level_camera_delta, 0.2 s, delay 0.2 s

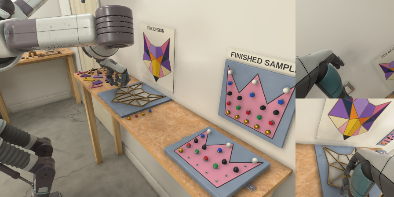R -171 460 1052, 0 100 0, 98 0 -21, 0, tips 24 44 133, 27 73 135, 9 55 79. L -284 1 1247, 30 93 19, -84 36 -42, 119, tips 22 14 152, 30 -130 154, 6 -130 154. Base. Camera 1346, -1 46 89, 100 3 0

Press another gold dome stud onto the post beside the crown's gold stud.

R547499412500500500500t501511496i502489495m500501500 L500499500500500500500 B500500500
